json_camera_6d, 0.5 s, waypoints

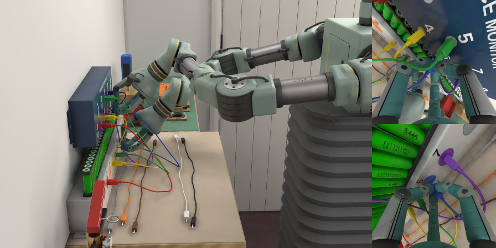R -188 65 1391, -71 68 19, 70 63 33, 6, tips 0 -9 144, 12 5 144, -11 5 144. L -201 -48 1305, -74 62 26, -67 -69 -26, 5, tips 0 6 143, 11 -4 145, -12 -5 145. Base. Camera 635, 0 -93 -37
{"right": {"position": [-0.188, 0.065, 1.391], "rotation": [-0.107, -0.367, 0.924, 0.700, 0.632, 0.332], "gripper": 0.006, "thumb": [0.000, -0.009, 0.144], "index": [0.012, 0.005, 0.144], "middle": [-0.011, 0.005, 0.144]}, "left": {"position": [-0.201, -0.048, 1.305], "rotation": [-0.021, 0.369, -0.929, -0.673, -0.692, -0.260], "gripper": 0.005, "thumb": [0.000, 0.006, 0.143], "index": [0.011, -0.004, 0.145], "middle": [-0.012, -0.005, 0.145]}, "base": [0.000, 0.000, 0.000]}

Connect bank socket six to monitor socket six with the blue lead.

{"right": {"position": [-0.194, 0.065, 1.391], "rotation": [-0.107, -0.367, 0.924, 0.700, 0.632, 0.332], "gripper": 0.001, "thumb": [0.000, -0.002, 0.141], "index": [-0.008, 0.000, 0.133], "middle": [0.008, 0.000, 0.134]}, "left": {"position": [-0.208, -0.047, 1.304], "rotation": [-0.021, 0.369, -0.929, -0.673, -0.692, -0.259], "gripper": 0.000, "thumb": [0.000, -0.002, 0.139], "index": [-0.006, 0.003, 0.134], "middle": [0.006, 0.003, 0.135]}, "base": [0.000, 0.000, 0.000]}
